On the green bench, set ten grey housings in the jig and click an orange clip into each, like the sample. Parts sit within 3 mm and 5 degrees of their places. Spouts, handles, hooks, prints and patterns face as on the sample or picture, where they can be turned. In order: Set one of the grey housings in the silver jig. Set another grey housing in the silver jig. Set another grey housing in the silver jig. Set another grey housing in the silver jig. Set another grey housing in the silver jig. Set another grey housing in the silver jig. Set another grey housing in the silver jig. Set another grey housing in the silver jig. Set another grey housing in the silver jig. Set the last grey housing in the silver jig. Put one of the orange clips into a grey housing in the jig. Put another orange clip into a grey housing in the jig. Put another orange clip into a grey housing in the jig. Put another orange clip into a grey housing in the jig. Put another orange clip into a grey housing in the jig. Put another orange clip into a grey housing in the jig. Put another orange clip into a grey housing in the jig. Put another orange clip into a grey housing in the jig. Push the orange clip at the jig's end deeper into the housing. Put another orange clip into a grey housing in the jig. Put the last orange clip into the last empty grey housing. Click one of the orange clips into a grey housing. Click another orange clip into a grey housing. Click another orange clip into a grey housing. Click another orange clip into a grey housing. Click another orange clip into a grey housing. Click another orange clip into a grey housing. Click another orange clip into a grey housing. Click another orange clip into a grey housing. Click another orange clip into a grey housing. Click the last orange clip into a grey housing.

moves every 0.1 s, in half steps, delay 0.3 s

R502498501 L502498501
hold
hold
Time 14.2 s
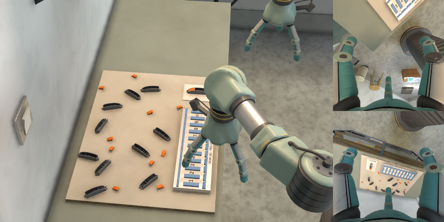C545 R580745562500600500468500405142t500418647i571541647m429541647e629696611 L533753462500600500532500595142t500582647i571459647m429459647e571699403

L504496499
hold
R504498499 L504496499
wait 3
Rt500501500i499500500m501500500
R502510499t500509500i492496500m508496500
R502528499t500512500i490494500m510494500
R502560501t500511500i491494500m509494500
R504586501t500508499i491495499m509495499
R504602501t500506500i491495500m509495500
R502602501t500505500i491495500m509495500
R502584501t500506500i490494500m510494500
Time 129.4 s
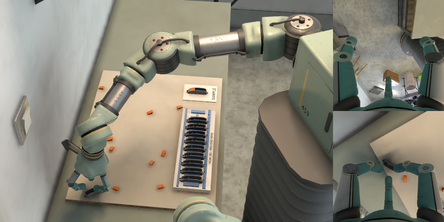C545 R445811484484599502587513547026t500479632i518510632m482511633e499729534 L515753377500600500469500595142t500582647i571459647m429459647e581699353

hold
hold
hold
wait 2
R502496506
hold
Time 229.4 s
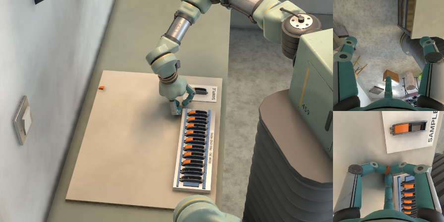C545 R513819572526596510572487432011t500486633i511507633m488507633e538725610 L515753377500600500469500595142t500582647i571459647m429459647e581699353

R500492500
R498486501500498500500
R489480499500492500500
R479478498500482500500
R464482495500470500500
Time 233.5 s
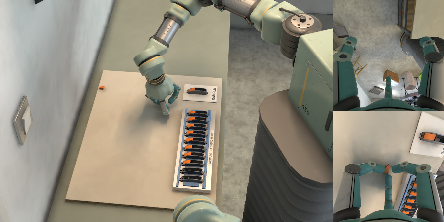C545 R501817572521596517588489454019t500482632i515508632m485509633e531723604 L515753377500600500469500595142t500582647i571459647m429459647e581699353

R494494491486590533500
R496498495487568522500
R499498496491540513500
R499498498495518505500
hold
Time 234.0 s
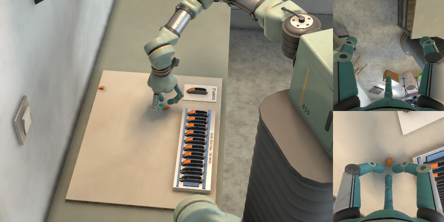C545 R499814570504600503546501411019t500482632i515508632m485509633e541723612 L515752377500600500469500595142t500582647i571459647m429459647e581699353

hold
hold
R504508499500504500500
R504518499502510499500
R502524499502510499500
R502522499
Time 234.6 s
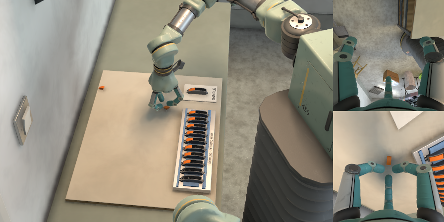C545 R498814569500600500535500406019t500482632i515508632m485509633e544723614 L515753377500600500469500595142t500582647i571459647m429459647e581699353

R502516499
R502510499500502500500
hold
hold
hold
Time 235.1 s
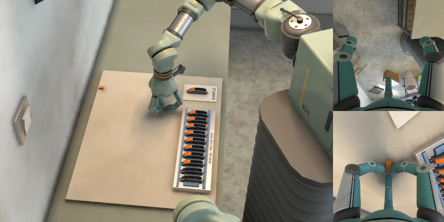C545 R498818569500600500530500405019t500482632i515508632m485509633e542725613 L515753377500600500469500595142t500582647i571459647m429459647e581699353

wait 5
Rt500505500i496498500m504497500
hold
Rt500505500m504497500
R504494499t500499500i499500500m501500500
R503482497t500500499i499499499m501500499
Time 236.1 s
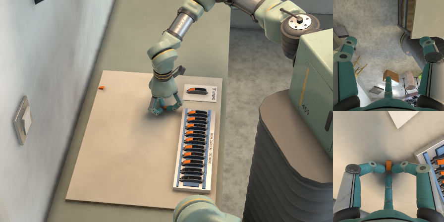C545 R498819570500600500530500404016t500484633i514508632m486508633e542725612 L515753377500600500469500595142t500582647i571459647m429459647e581699353

R504466493501494502500m501500499
R508446477501480502500t500502499i498499499m502499499
R514438459502460499500
R516450446504450499500t500500501i500500501m500500501e473486485
R512474459504462499500t500500501i499499500m501499500
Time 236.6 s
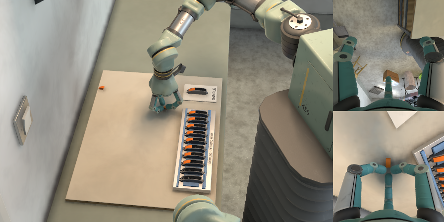C545 R498816569500600500531500405011t500486632i512507632m489506632e542725613 L515753377500600500469500595142t500582647i571459647m429459647e581699353

Ri501500501m499500501
R503498497t500501499i499499499m502499499
Rt500501500i500500501m500500501
Rt500501499i498499499m502499499
R502496499i499500500m500500499
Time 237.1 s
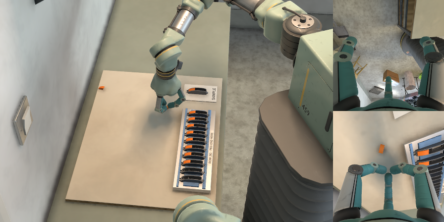C545 R500809561500600502554502416008t500487632i511506632m490506632e540722611 L514753377500600500469500595142t500582647i571459647m429459647e581699353

R502494499t500497500i502501500m497502500
R499492504500506500500t500495501i505503501m494503501
R497492513500512500500t500495501m494504501
R496494524498522501500
R495498535496528501500i502501500
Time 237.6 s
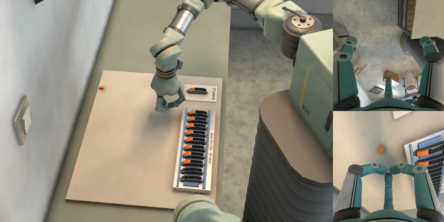C545 R500809562500600502554502416009t500486632i511506632m490506632e540722611 L515752377500600500469500595142t500582647i571459647m429459647e581699353

R493508537496530501500
R494520533498528501500
R496526522498520501500
R499526511
R501518504
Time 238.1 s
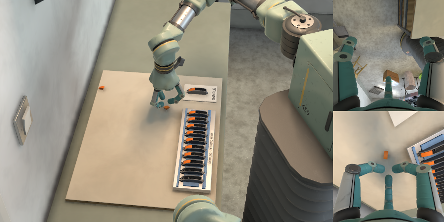C545 R499809567500600500538500408019t500483633i515509633m485509632e544722614 L515752377500600500469500595142t500582647i571459647m429459647e581699353

hold
hold
hold
R504506499
R504516499
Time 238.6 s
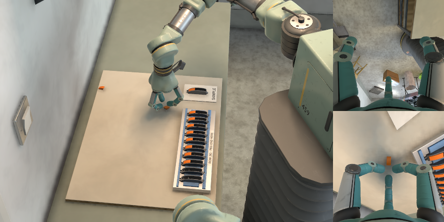C545 R498814570500600500532500405019t500483633i515509633m485509632e544723614 L515753377500600500469500595142t500582647i571459647m429459647e581699353

R502524499
R502522499
R502516499
R502510499
hold
hold
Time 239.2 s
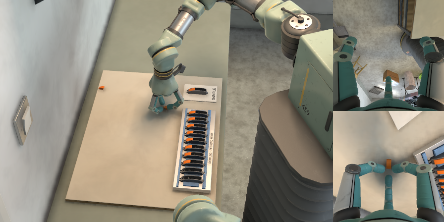C545 R498818570500600500532500405019t500483633i515509633m485509632e543724613 L515753377500600500469500595142t500582647i571459647m429459647e581699353

hold
Rt500505500i496498500m503498500
Rm504497500
Rt500505500i495497500
Rt500503500i496498500m504497500
Rt500500499i498498498m501500499
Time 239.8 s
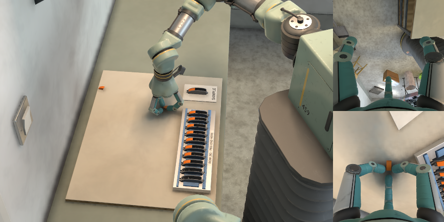C545 R498819570500600500532500405016t500485633i514508633m486509633e542725613 L515753377500600500469500595142t500582647i571459647m429459647e581699353

R504494499
R503482497
R505466495502496501500t500501499i500498499
R509446479502480501500
R514438459504462499500
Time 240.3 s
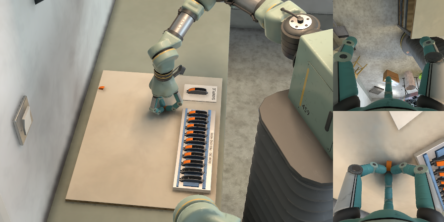C545 R498819570500600500532500405011t500486633i511507633m489507632e542725613 L515753377500600500469500595142t500582647i571459647m429459647e581699353

R522450430506436498500
R526470406507414496500e437494457
R531488392509400495500e417494440
R532494388511396493500
R536496389510396491500
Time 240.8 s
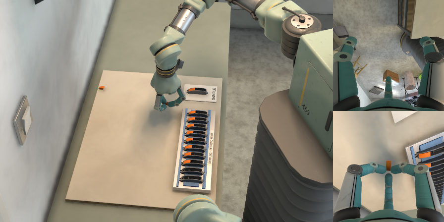C545 R501809562500600502555502417011t500486633i512507633m489507632e542723612 L515752377500600500469500595142t500582647i571459647m429459647e581699353

R536496389510396491500
R536496389508396490500
R534498389507396488500
R534498389506396486500e416486365
R534498389508396483500
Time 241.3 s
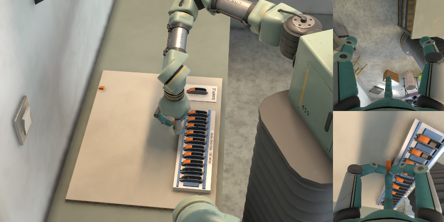C545 R507808538501599510598501480011t500486633i512507633m489507632e523722597 L514753377500600500469500595142t500582647i571459647m429459647e581699353

R534498389507396481500
R533500392507400481500
R531504407506412484500
R525506425505430486500
R517508454502456491500
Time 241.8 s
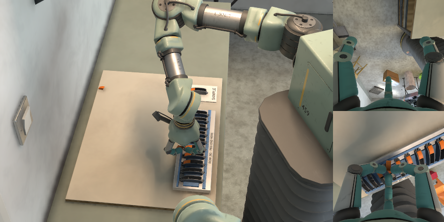C545 R514808513502598517582489556011t500486633i512507633m489507632e505719569 L515753377500600500469500595142t500582647i571459647m429459647e581699353

R508508477500478494500
hold
hold
hold
hold
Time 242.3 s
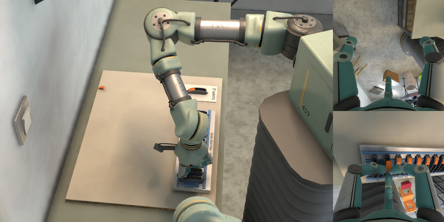C545 R518810500502598521552481583011t500486633i512507633m489507632e500718548 L515753377500600500469500595142t500582647i571459647m429459647e581699353

hold
hold
hold
R501498504
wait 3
R503500503496504501500
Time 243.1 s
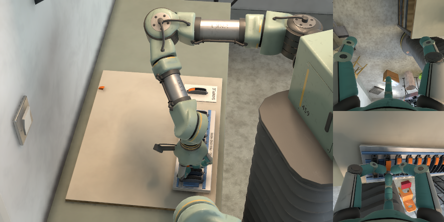C545 R518810501502598521552481583011t500486633i512507633m489507632e500719548 L515753377500600500469500595142t500582647i571459647m429459647e581699353

R503502503492506502500
R503504503492506500500
R502504499
R502504499496502501500
R502504499492500502500
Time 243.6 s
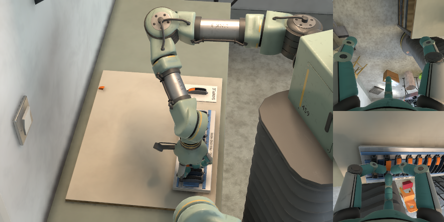C545 R518811501502598518554483582011t500486633i512507633m489507632e500719549 L515753377500600500469500595142t500582647i571459647m429459647e581699353

R502506501482500503500
R502504506474500503500
R503504510469500502500
R503500510472500503500
hold
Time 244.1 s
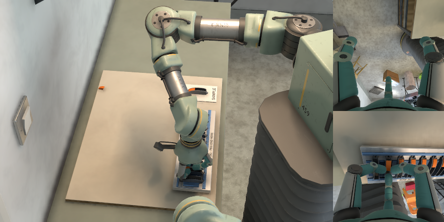C545 R518812500502599511555490583011t500486633i512507633m489507632e501721553 L515753377500600500469500595142t500582647i571459647m429459647e581699353

hold
R502498499498500501500
hold
hold
R502498501499500498500i500499499
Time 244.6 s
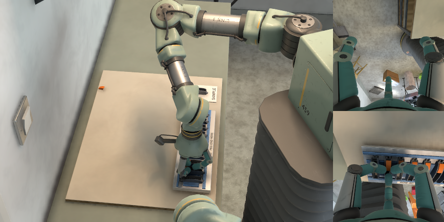C545 R518813501500600496555503583011t500486633i512507633m489507632e504724565 L515753377500600500469500595142t500582647i571459647m429459647e581699353

Rt500501500i500499500
Rt500499500i501500500m499500500
Rt500497500i502501500m498501500
R501492502t500496500i503502500m497502500
R498484507500504500500
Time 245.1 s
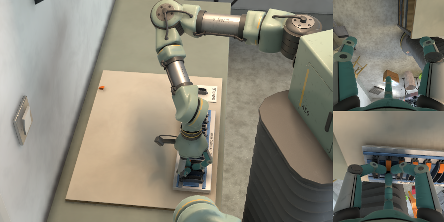C545 R518813501501600496555503583011t500486633i512507633m489507632e504724566 L515753377500600500469500595142t500582647i571459647m429459647e581699353

R482474526500518500500t500499500m498501501
R464470549501538502500
R438476583499562504500m499500501e541484588
R417484607499580504500e554488606
R404494626499594504500e563492611
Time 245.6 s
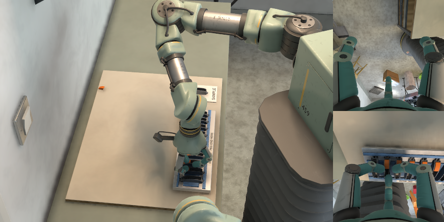C545 R516810503501600496560503580018t500482633i515509633m486509632e505723567 L515753377500600500469500595142t500582647i571459647m429459647e581699353

R399498631499598504500
R397498632497600505500
R397496632495598505500
R399498631495600505500
R399496631493598506500
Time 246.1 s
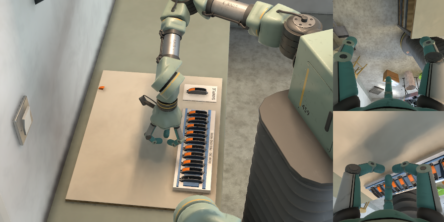C545 R497808527495600496595506529019t500482633i515509633m485508633e517721589 L515753377500600500469500595142t500582647i571459647m429459647e581699353

R398498629493598506500
R398498629491598506500e517502516
R398496629491598506500
R398496629490598509500
R398496629488598509500
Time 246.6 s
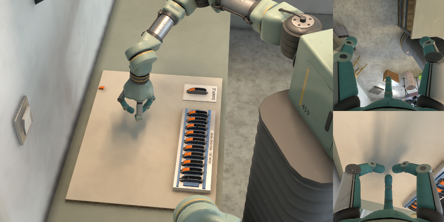C545 R474808556490599497589508456019t500482633i515509633m485508633e528723602 L515753377500600500469500595142t500582647i571459647m429459647e581699353

R402500626488596508500
R414512610488584508500
R432524587491566506500
R459530555495542505500
R480526526499522502500
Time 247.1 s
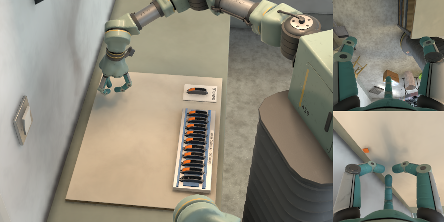C545 R452809584483599498536504407019t500482633i515509633m485508633e527725601 L515752377500600500469500595142t500582647i571459647m429459647e581700353

R496514507
hold
hold
R504496499
hold
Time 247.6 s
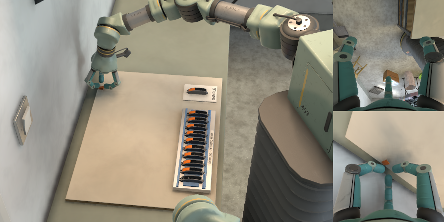C545 R444814594481598499511501401019t500482633i515509633m485508633e522731595 L515753377500600500469500595142t500582647i571459647m429459647e581700353

hold
hold
R503494497
R505494495
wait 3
R507498502
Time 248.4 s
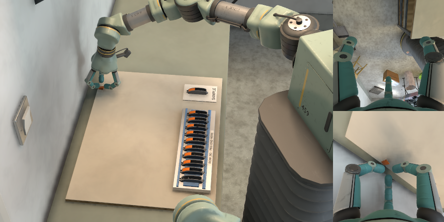C545 R444814594481598500511502401019t500482633i515509633m485508633e522731595 L515753377500600500469500595142t500582647i571459647m429459647e581700353

R510498506
R515502508
R515506508
R512512507
R509516504
R506518500
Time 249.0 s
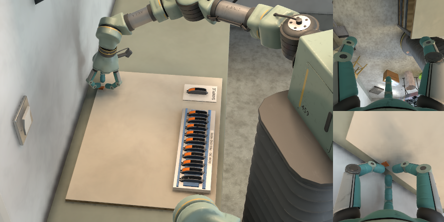C545 R446815595481598500511502401019t500482633i515509633m485508633e523731596 L515753377500600500469500595142t500582647i571459647m429459647e581700353

R504516499
R504510499
R504504499
R503500497
hold
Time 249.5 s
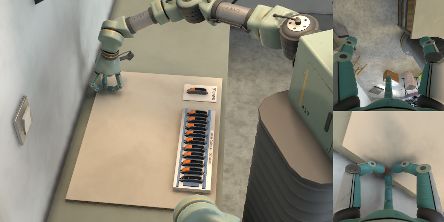C545 R447819596481598500511502401019t500482633i515509633m485508633e523733596 L515753377500600500469500595142t500582647i571459647m429459647e581700353

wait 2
Rt500504500i496498500m504498500
R502496499498500501500t500505500i495497500
Rt500505500m504498500
Rt500500499i499499500m501500500
Rt500500499i499499498m502498498
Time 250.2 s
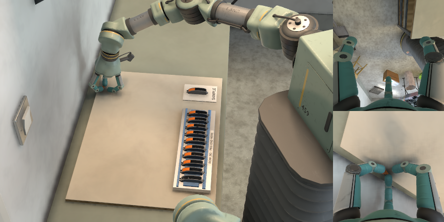C545 R447820595481598500511502401016t500484633i514508633m487508633e523733595 L515753377500600500469500595142t500582647i571459647m429459647e581700353

R504494499
R505486496t500502500i498499499m502498499
R508474492
R517460472500496500500t500503499
R530454448500494500500
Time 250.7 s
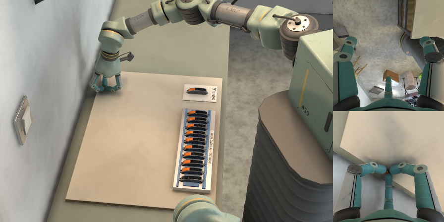C545 R447820596481598499511501401010t500485632i510506631m489507632e523733595 L515753377500600500469500595142t500582647i571459647m429459647e581700353

R548462410500492500500
R562476384500490500500e518472520
R571488365500490500500
R573494358500488500500
R575498355500488500500
